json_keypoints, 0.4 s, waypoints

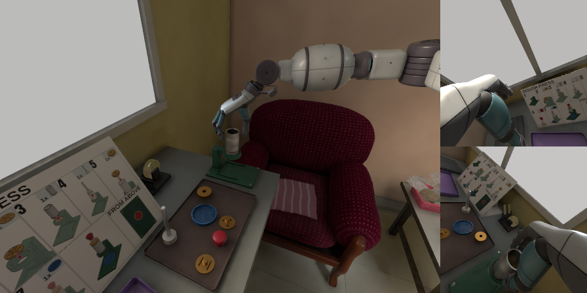R 528 -712 197, 0 -1 -100, 98 19 0, 63, tips 21 16 153, 34 99 155, 9 100 155. L 760 -54 504, 0 0 -100, -100 0 0, 119, tips 22 14 152, 30 -130 154, 6 -130 154. Camera 473 1 584, 12 -84 -53, -99 -14 -1
{"right": {"points": [528.0, -710.9, 317.4, 487.1, -719.9, 197.5, 569.0, -704.1, 197.4], "thumb": [21.1, 15.9, 153.1], "index": [33.7, 99.3, 154.7], "middle": [8.8, 100.1, 154.5]}, "left": {"points": [760.1, -53.5, 623.6, 690.9, -53.6, 503.4, 829.9, -53.6, 503.8], "thumb": [21.5, 13.5, 151.9], "index": [29.9, -129.7, 153.6], "middle": [5.8, -130.2, 154.5]}}

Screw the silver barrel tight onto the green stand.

{"right": {"points": [529.6, -711.2, 316.6, 501.7, -742.2, 196.6, 557.3, -679.8, 196.6], "thumb": [21.2, 15.3, 153.0], "index": [33.7, 99.5, 154.7], "middle": [8.8, 100.9, 154.5]}, "left": {"points": [760.4, -53.4, 623.5, 691.2, -53.5, 503.3, 830.2, -53.5, 503.6]}}
